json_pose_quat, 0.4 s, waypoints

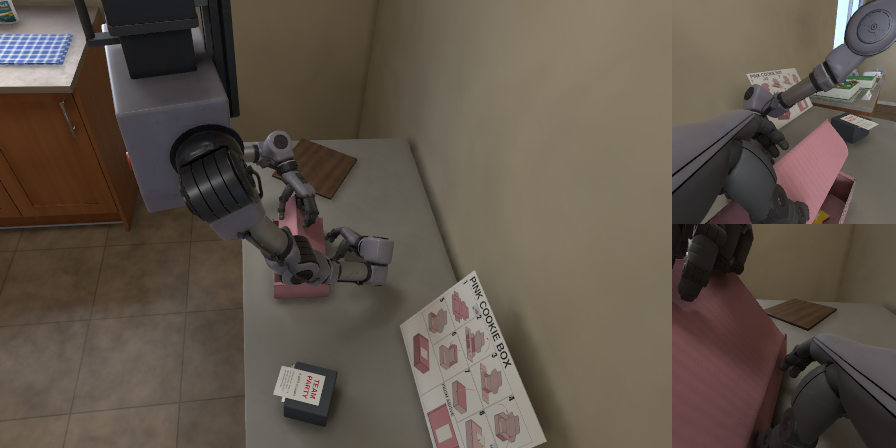R 377 14 60, -53 21 -82, 36 93 0, 78, tips 15 0 124, 25 93 125, 5 93 125, -11 40 66, -27 37 59. L 274 62 186, -33 -50 -80, -66 73 -19, 67, tips 15 -5 124, 24 -87 125, 5 -86 125, -11 -40 66, -27 -37 60. Base. Camera -28 -801 1252, 29 58 -76, 93 -36 8
{"right": {"position": [0.377, 0.014, 0.060], "rotation": [0.296, -0.177, -0.937, -0.058], "gripper": 0.078, "thumb": [0.015, 0.000, 0.124], "index": [0.025, 0.093, 0.125], "middle": [0.005, 0.093, 0.125], "ring": [-0.011, 0.040, 0.066], "little": [-0.027, 0.037, 0.059]}, "left": {"position": [0.274, 0.062, 0.186], "rotation": [0.249, 0.313, -0.896, 0.193], "gripper": 0.067, "thumb": [0.015, -0.005, 0.124], "index": [0.024, -0.087, 0.125], "middle": [0.005, -0.086, 0.125], "ring": [-0.011, -0.040, 0.066], "little": [-0.027, -0.037, 0.060]}, "base": [0.000, 0.000, 0.000]}

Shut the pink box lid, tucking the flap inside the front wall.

{"right": {"position": [0.377, 0.014, 0.059], "index": [0.025, 0.092, 0.126], "ring": [-0.012, 0.040, 0.066], "little": [-0.027, 0.037, 0.058]}, "left": {"position": [0.268, 0.063, 0.148], "rotation": [0.230, 0.307, -0.901, 0.205], "gripper": 0.063, "thumb": [0.014, -0.008, 0.125], "index": [0.024, -0.087, 0.126], "middle": [0.005, -0.087, 0.125], "ring": [-0.012, -0.040, 0.066], "little": [-0.027, -0.038, 0.059]}}
